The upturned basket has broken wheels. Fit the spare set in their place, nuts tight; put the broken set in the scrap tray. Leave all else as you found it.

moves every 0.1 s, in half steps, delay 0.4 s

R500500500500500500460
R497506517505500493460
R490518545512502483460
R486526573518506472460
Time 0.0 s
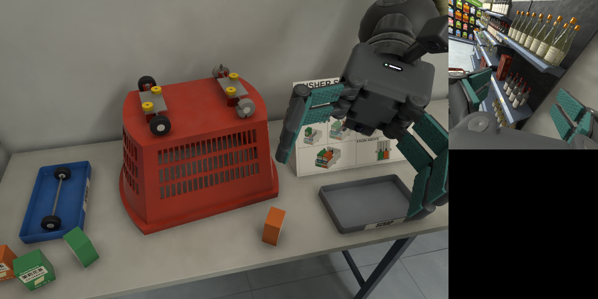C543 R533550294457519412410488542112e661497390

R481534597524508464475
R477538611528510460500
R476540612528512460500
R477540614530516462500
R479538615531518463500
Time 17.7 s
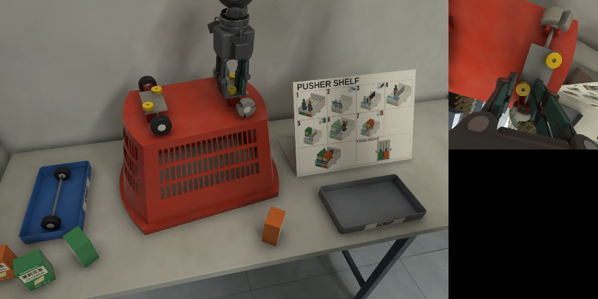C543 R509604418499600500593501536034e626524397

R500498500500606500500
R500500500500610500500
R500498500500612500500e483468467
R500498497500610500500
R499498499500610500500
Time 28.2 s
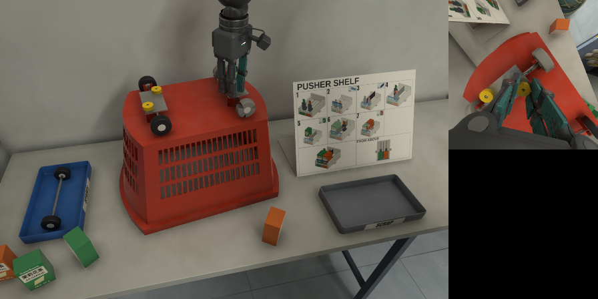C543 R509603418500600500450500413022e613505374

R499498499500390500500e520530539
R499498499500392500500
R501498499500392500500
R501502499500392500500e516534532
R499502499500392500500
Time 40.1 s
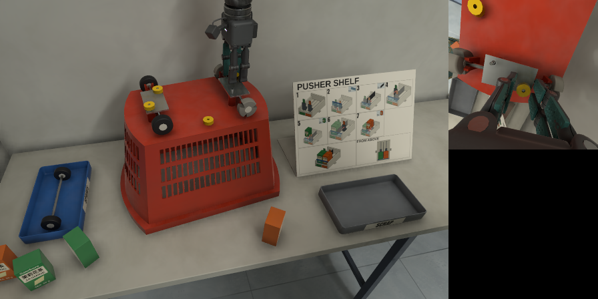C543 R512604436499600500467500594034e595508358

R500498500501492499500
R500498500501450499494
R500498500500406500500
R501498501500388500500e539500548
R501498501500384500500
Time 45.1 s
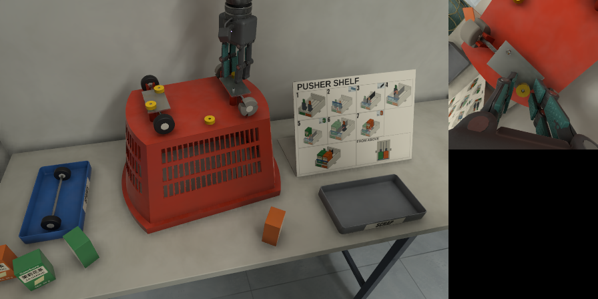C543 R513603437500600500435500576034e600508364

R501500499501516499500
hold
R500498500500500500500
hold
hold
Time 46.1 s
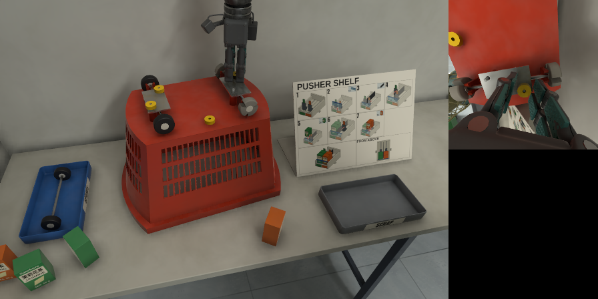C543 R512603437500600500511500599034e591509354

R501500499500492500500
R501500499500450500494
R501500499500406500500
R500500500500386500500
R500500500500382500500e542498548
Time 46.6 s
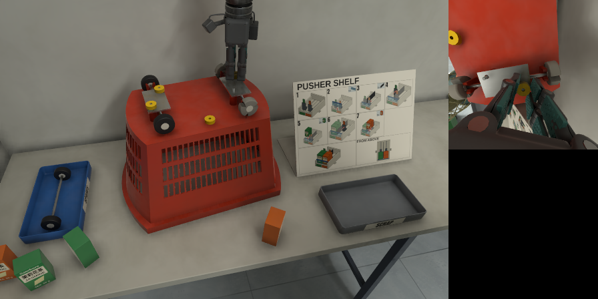C543 R513603438500600500511500599022e592509355

R500498500500382500500
R500498500500382500500
R500498500500382500500
R500498500499384499500
R500498500499384499500e536514548
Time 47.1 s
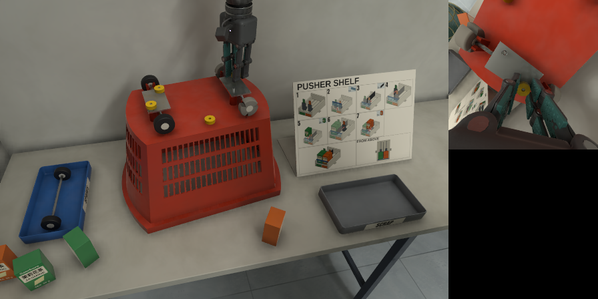C543 R513603438500600501427500569022e599508363

R500498500500384500500
R503498500500386500500
R501498499500388500500
R501498499500388500500e528522539
R500498500500388500500
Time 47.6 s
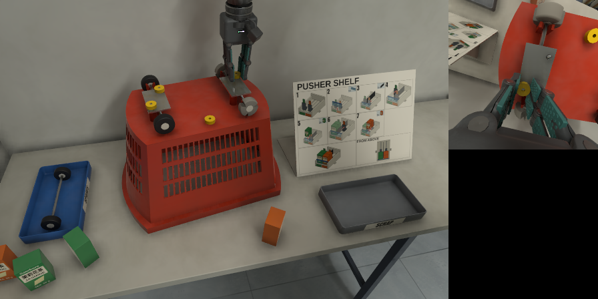C543 R513603438500600500407500464022e609510375

R500498500500390500500
R501500499500388500500e521526535
R501500499500390500500
R501500499500392500500
R500500500501394499500e516526529
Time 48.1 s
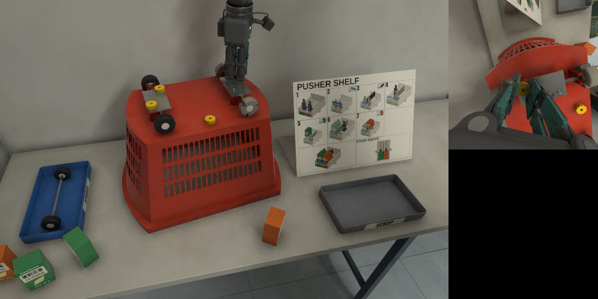C543 R513603438500600500488500401022e617515385

R500500500501394499500
R500500500500410500512
R501500499500452500500
hold
hold
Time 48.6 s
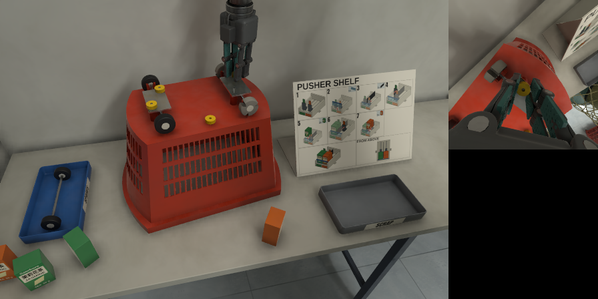C543 R513603438500600500579500439022e622521394

R499500499500518500500
R499498499500560500500
R499498499500594500500e488482481
R500498497500606500500
R501500499499608501500
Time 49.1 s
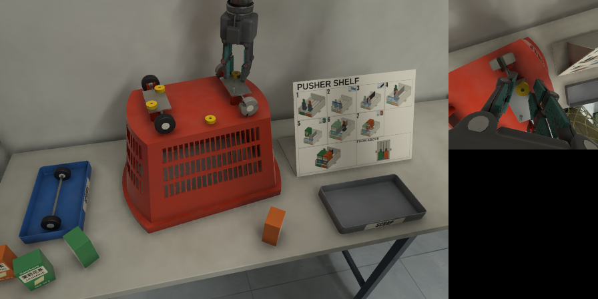C543 R513603438500600500594500465034e624524396

R499498499499610501500
R499498499500610500500e478478471
R499498499500608500500
R500498500500608500500
R500498500500610500500
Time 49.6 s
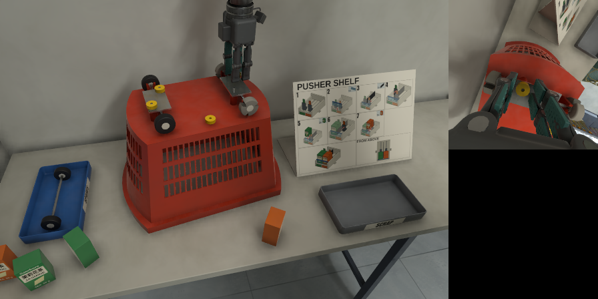C543 R513604438500600500530500405034e620519391

R499500499500608500500e474484466
R500500497500608500500
R500498500500608500500
R500498500500608500500
R500500497500608500500e472490464
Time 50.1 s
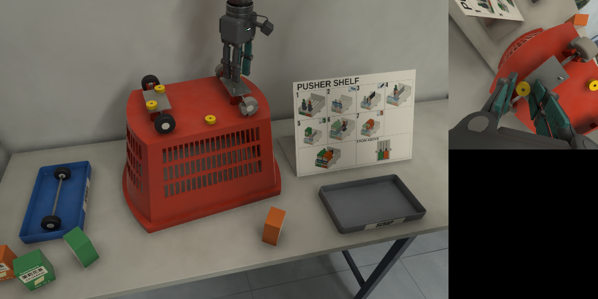C543 R513603438500600500432500427034e614512382

R500500497500608500500
R500498500500608500500
R499498499500608500500
R499500499500608500500
R500500500500608500500e469500463
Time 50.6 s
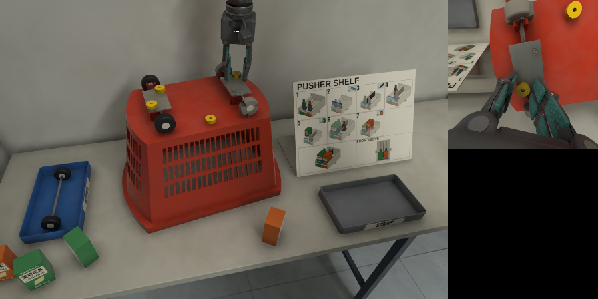C543 R513603437500600500402500522034e606509371

R500500500500608500500
R501500499500608500500
R500500497500590500500
R499498499500548500500
R500500500500514500500
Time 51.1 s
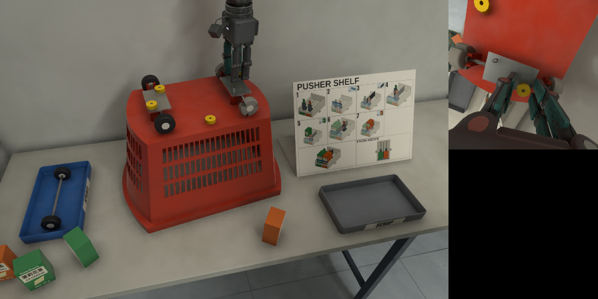C543 R513603438500600500470500595034e597508360

hold
R501500499
hold
hold
hold
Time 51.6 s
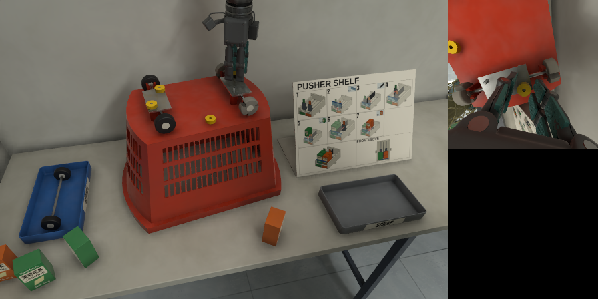C543 R513603438500600500522501597034e591509354

R500498497
hold
hold
hold
R500500500500500500484
hold
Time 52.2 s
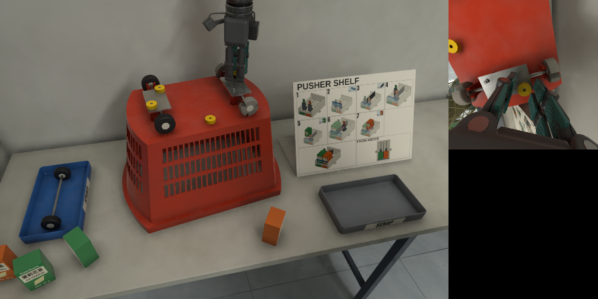C543 R513603437500600500522500598034e591509354

hold
hold
R499498499500498500500
R499498499500460500494
R499498499500412500500e531492534
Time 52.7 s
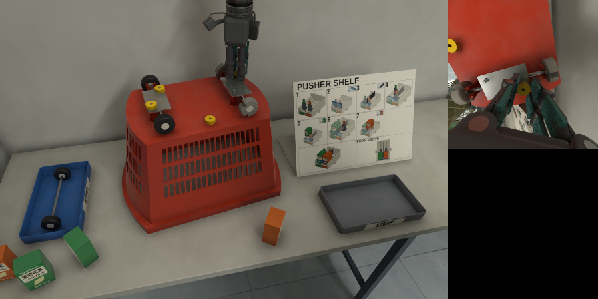C543 R513603437500600500522500598023e591509354

R500498500500388500500
R500498500500384500500
R500498500500384500500
R500498500500382500500e542502548
R500498500499382501500
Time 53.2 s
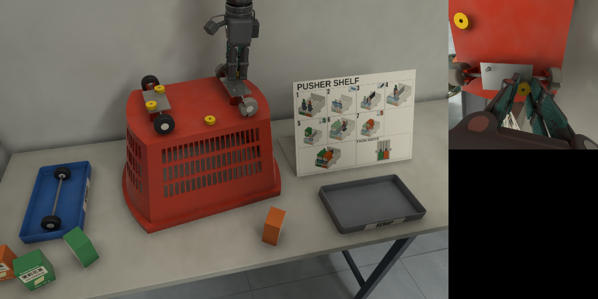C543 R513603437500600500479500598022e594508357

R500498500499384501500
R500498500500384500500
R500498500500384500500
R500498500500386500500e534518545
R500498500500386500500
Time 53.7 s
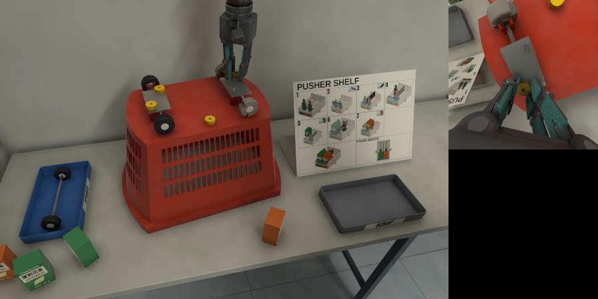C543 R513603437500600500403500523022e604508369

R500498500500388500500
R500498500500388500500
R500498500501388499500e524524538
R500498500501390499500
R500498500500390500500
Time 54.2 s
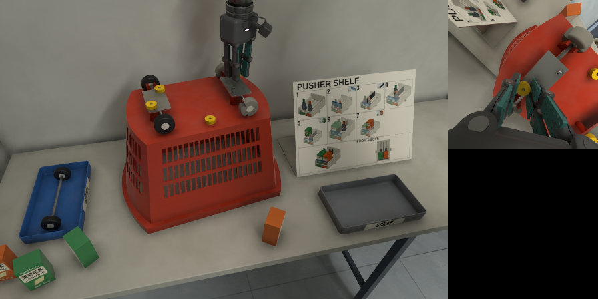C543 R513603437500600500435500424022e613512380

R500498500500392500500
R501498499500394500500
R501498499500394500500e519526529
R501498499500394500500
R501498499500394500500
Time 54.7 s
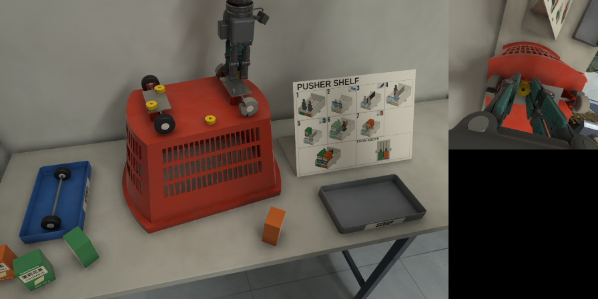C543 R513603437500600500535500406022e620518390

R500498497501398499512
R500498497500434500500e509518516
R500500497500476500500
R500502500
R499500499500506500500
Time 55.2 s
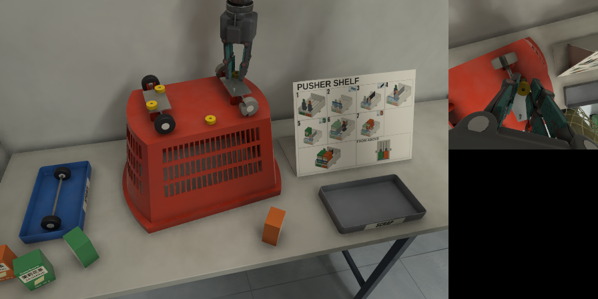C543 R513603437500600500598500480023e624524396

R499498499500542500500
R499498499500582500500
R499498499500602500500
R500500497500606500500e489478480
R500500497501606501500
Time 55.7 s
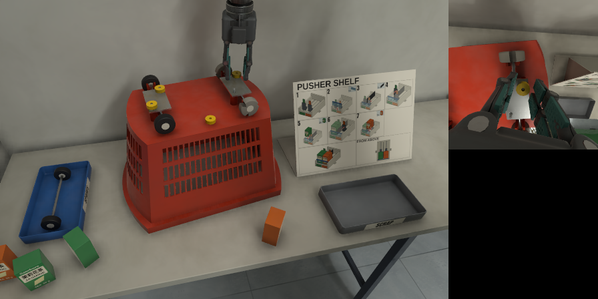C543 R513603437500600500600500494034e625527398

R500500500500606500500
R500498500500608500500
R499498499500610500500e483478472
R500498497500610500500
R500500500500610500500
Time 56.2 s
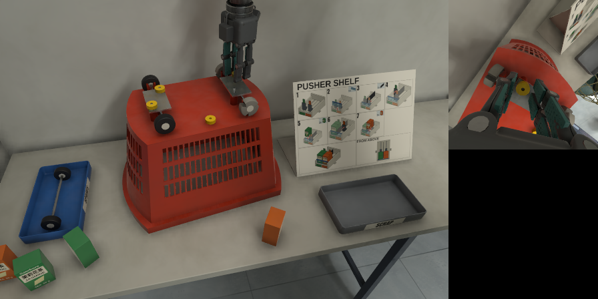C543 R513603437500600500551500414034e621520393

R499498499500610500500
R499498499500612500500e477482467
R501498499500612500500
R501500499500614500500
R499500499500614500500
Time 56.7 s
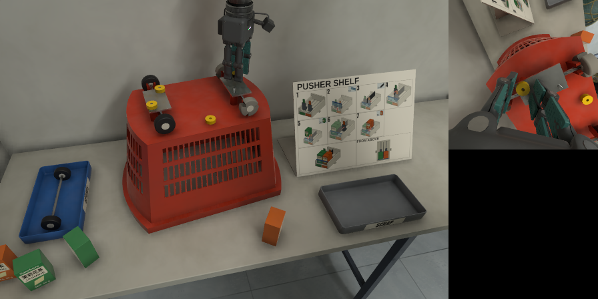C543 R513603437500600500451500413034e615514384

R499500499500614500500
R499498499500616500500e469490461
R500498500500618500500
R500500500500616500500
R500500497500616500500
